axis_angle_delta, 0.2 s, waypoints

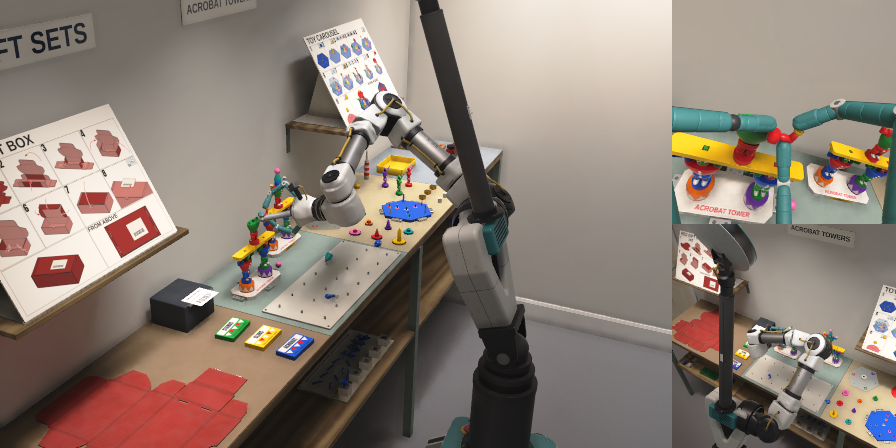R 699 20 200, 95 -14 -26, -18 -98 -12, 19, tips 0 -15 167, 14 8 167, -15 8 167. Camera -229 1682 1002, 35 -84 -40, -92 -39 0

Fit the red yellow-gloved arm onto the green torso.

position: 2.1 -0.3 1.0; rotation: -0.07 -1.00 0.01 4.8; gripper: 0.4; thumb: 0.0 0.2 -0.1; index: -0.4 -0.2 -0.2; middle: 0.5 -0.3 -0.2
